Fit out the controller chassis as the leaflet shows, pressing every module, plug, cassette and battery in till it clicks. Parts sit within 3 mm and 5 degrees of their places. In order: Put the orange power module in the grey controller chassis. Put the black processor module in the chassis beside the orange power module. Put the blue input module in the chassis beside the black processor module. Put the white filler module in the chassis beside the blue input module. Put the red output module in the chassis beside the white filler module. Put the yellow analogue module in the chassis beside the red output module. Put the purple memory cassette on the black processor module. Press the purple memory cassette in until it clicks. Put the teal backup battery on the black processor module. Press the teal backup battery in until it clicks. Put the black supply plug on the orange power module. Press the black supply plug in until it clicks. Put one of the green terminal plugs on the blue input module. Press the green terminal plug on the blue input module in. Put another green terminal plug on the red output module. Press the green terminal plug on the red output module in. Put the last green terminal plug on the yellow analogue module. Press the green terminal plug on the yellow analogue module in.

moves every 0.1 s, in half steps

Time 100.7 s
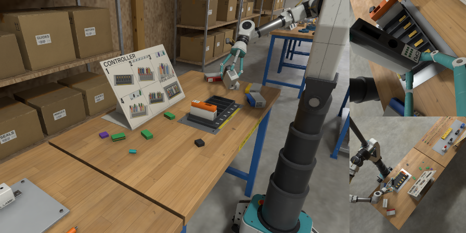C529 R565602538462571440501565576088t500394695i518514700m483514700e678521591

R437494433528454545500
R437494433528454545500
R437496433526454545500
R435498431528454545500
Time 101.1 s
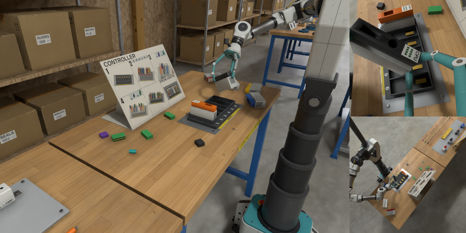C529 R554602527460570441463547581088t500394695i518514700m483514700e666524592

R435500431528454545500
R433500430528454543500e428520502
R431502430528454543500e418520498
R432508428528456541500
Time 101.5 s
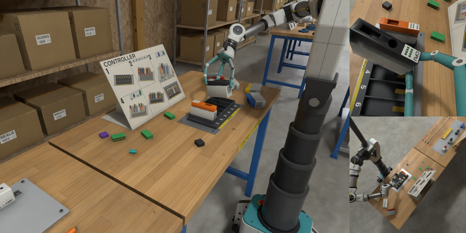C529 R542603515458569441433519571088t500394695i518514700m483514700e652528593

R434514428526460539500
R439522433520468531500
R447528443515478523500
R464530460509488512500
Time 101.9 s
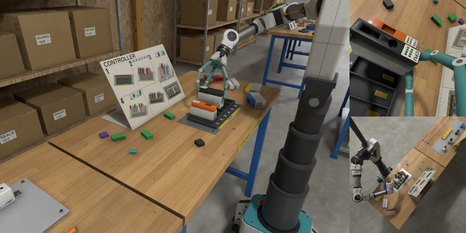C529 R531607505456568442419498559088t500394695i518514700m483514700e638533591

R479528475
R493518488
hold
hold
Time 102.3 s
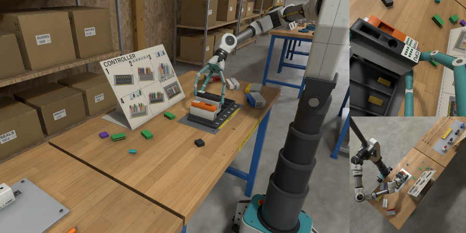C529 R529611503456568442418496558088t500394695i518514700m483514700e634535590

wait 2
R502502498498500498500
R502506498
R502510498498502498500
R500510498
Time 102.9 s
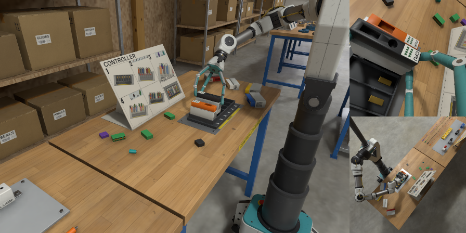C529 R529612503456568442419497558088t500394695i518514700m483514700e634536589

R500510496
R500510496
R500510496
R500510498
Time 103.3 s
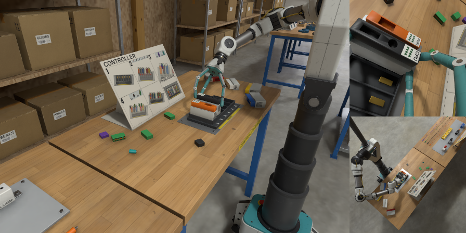C529 R529614503456568442419497558088t500394695i518514700m483514700e634538589

R500508498
R502508498e500504498
R502510496
R502512496
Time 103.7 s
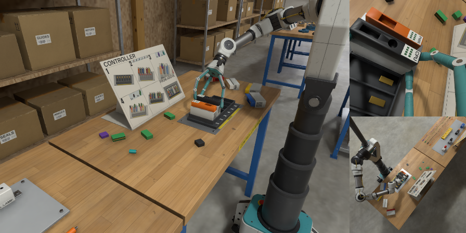C529 R529616503456568442419498559088t500394695i518514700m483514700e634538589

R500514496
R500514496
R500512496
R502514496
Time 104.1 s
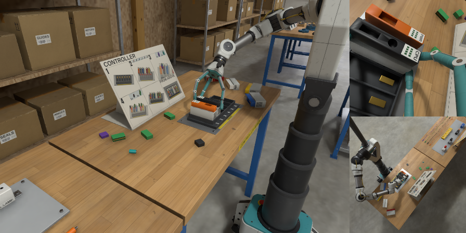C529 R529618503456568441419498559088t500393695i518513700m483513700e633540588

R502518496
R502520496
R502522496
R502524496
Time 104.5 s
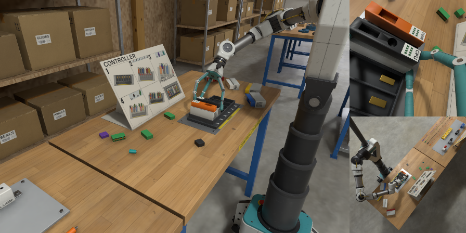C529 R529619503456568441419499559088t500393695i520513700m485513699e633541588

R502522496
R504524496
R500498498500500500500
R502496496502498500500
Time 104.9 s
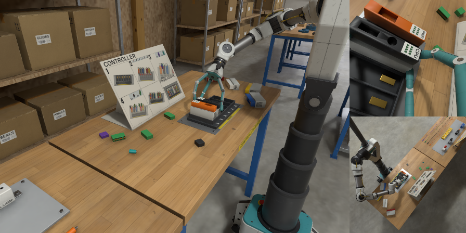C529 R529620504456567440419500559087t500392694i521512700m487513698e633542588

hold
hold
hold
hold
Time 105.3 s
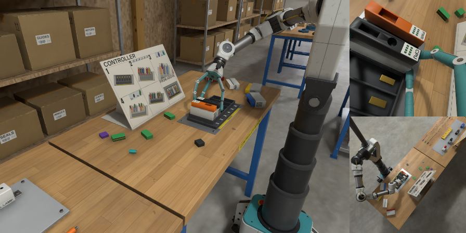C529 R529619503456568441419499559088t500393694i520512700m485513699e634541588

R500496496504500500500
R498494500
R494492502
R492492504
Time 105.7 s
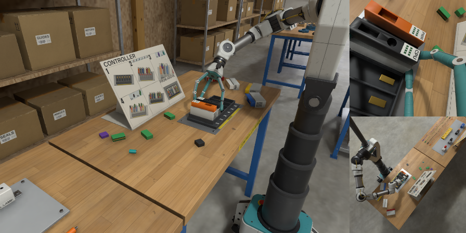C529 R529619503456569442419498559088t500392694i520512700m485512699e633540588

R490492505
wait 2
R494494504
hold
Rt500492496i498499500m499499500
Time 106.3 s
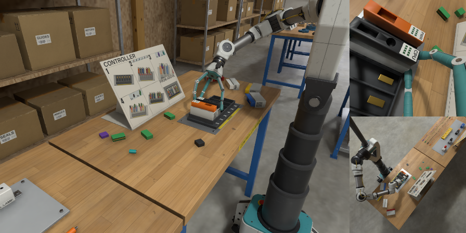C529 R529619504457569442419498558087t500391694i519511699m484511699e633540588

Rt500476486i497499500m498498500
R496494504500500500500t500475485i496498500m497498500
Rt500476484
R500498496t500496497i501500500m500501500
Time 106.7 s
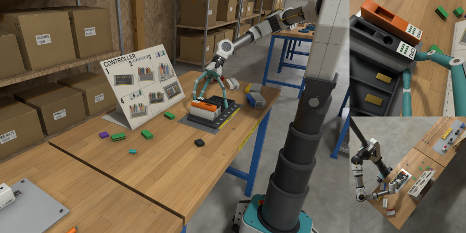C529 R528619505456569442419498558103t500364678i515509699m481509699e633540588

Rt500507505i502501500
Rt500512509m502501500
Rt500509507
hold
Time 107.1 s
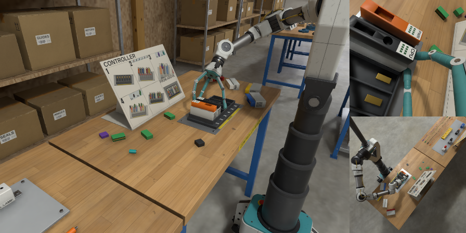C529 R528619504456569442419498558098t500373684i517510699m483510699e632540588

hold
R504480506
R509460516t500501500
R528440533500500498500
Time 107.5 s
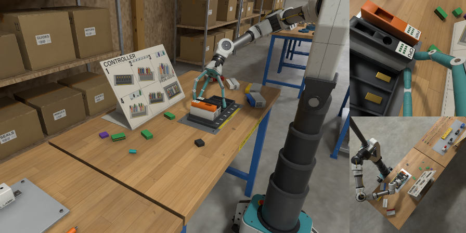C529 R528616506456569442419498558097t500375686i517510699m483510699e634539589

R550434545500502492500
R569438558503506474500e559434523
R579448562506508456500e537420520
R577462560509512440500e505422512
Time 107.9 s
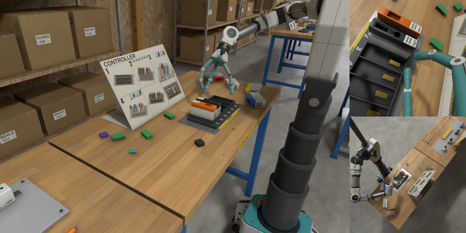C529 R539606515463574444421506561096t500376686i517510699m483510699e643529592

R573474554513516433500e486428507
R566482549518518429500
R564486545522520429500
R560490543526520431500
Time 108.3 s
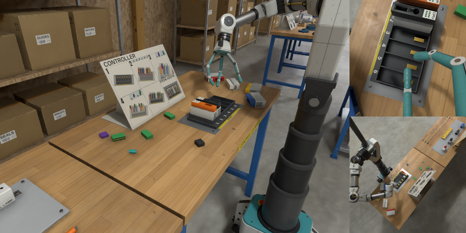C529 R552604525490588453435530570096t500376686i517510699m483510699e638517593

R558494541529522433500
R558498541533522436500
R556502539537524438500
R556504539539524440500e429464478
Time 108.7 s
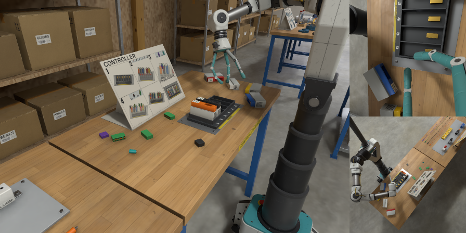C529 R565604534520593469459537583096t500376686i517510699m483510699e628510591

R556506537543522442500e425470474
R558510537547522444500e425476472
R560514537549520446500e427486470
R564518537551520453500e435490471
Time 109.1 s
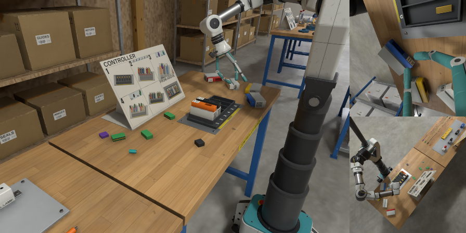C529 R576605542547587488482523596096t500376686i517510699m483510699e615506586

R564522537550516457500e443500473
R564526533544512466500
R559528529533508474500
R549530519519504485500
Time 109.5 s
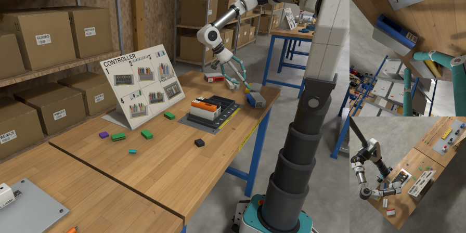C529 R588609550565575505493500600096t500376686i517510699m483510699e607506582

R533526512
R520516503
R508506498502500500500
R502500498
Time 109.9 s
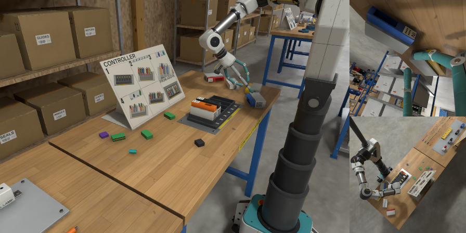C529 R593613552568573507493497600096t500376686i517510699m483510699e607508583

hold
hold
hold
R508510496e510520507
R514526499
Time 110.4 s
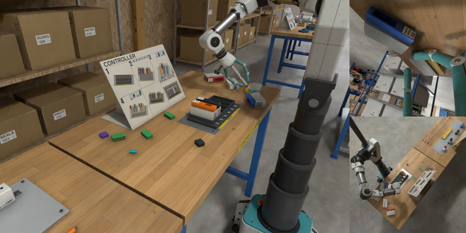C529 R593613552568573507493496600096t500376686i517510699m483510699e608509583

R524542499e521546511
R528552503e518542509
R530554502e516540507
R528554501e518540507
